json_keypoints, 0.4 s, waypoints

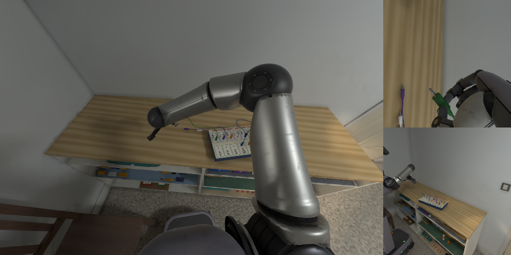R 527 10 212, 15 -47 -87, 96 30 0, 1, tips 14 28 90, 16 46 92, 6 38 53, -8 36 47. Base. Head -8 52. Camera 125 -11 673, 61 -9 -79, -14 -99 0
{"arm": {"points": [510.0, 67.1, 316.1, 517.2, 7.1, 211.9, 537.7, 13.5, 211.9], "thumb": [14.4, 28.0, 89.8], "index": [15.6, 46.0, 91.7], "middle": [5.7, 38.2, 52.5], "ring": [-8.1, 35.6, 47.3]}, "base": [0.0, 0.0, 0.000], "head": [-0.140, 0.909]}

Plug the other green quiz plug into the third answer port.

{"arm": {"points": [510.2, 67.1, 315.9, 518.2, 7.3, 211.7, 537.3, 13.2, 211.7], "thumb": [16.4, 43.7, 81.2], "index": [18.6, 30.2, 81.0], "middle": [5.8, 38.2, 52.5], "ring": [-8.1, 34.8, 48.0]}, "base": [-0.2, -6.5, -0.071]}
